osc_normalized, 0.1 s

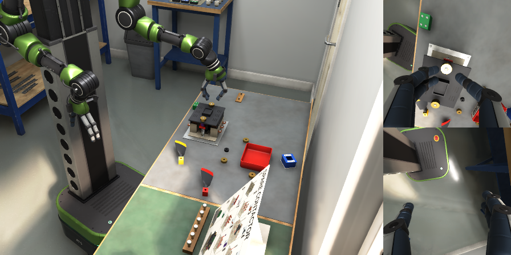R 175 -201 889, 4 -1 -100, 100 -5 4, 126, tips 0 -75 146, 12 74 147, -12 74 147. L 435 320 895, -4 -2 -100, 88 47 -5, 31, tips 0 24 146, 12 -23 147, -12 -23 147. Base. Camera 1186 -874 1732, -48 66 -58, 80 60 2

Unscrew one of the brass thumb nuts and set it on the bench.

[0.000, 0.000, 0.000, 0.000, 0.000, 0.000, -1.00, 0.000, 0.000, 0.000, 0.000, 0.000, 0.000, 0.000, 0.000, 0.000, 0.001, -0.001, -0.049, 0.000, 0.000, 0.000, 0.54, 0.000, -0.017, -0.001, 0.000, 0.012, -0.001, 0.000, 0.012, -0.001, 0.000, 0.000, 0.000]
